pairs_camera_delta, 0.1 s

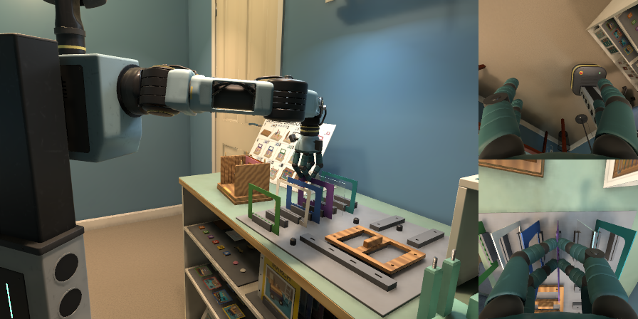R 221 52 1003, -2 98 22, 85 -10 51, 0, tips 19 -8 130, 19 5 131, -19 6 130, -19 -7 130. L -685 -204 1208, -2 98 21, 94 9 -33, 112, tips 19 66 131, 19 -66 131, -19 -66 131, -19 66 131. Base. Camera 1203, 2 -98 -21

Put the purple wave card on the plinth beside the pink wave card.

R: position x=-4 y=-28 z=-6 grip=+1 thumb thumb_x=+0 thumb_y=+7 thumb_z=-3 index index_x=+0 index_y=-12 index_z=-6 middle middle_x=+0 middle_y=-11 middle_z=-5 ring ring_x=+0 ring_y=+11 ring_z=-5 | L: position x=+0 y=+0 z=+0 | base forward=+0 left=+0 turn_left=+0.0
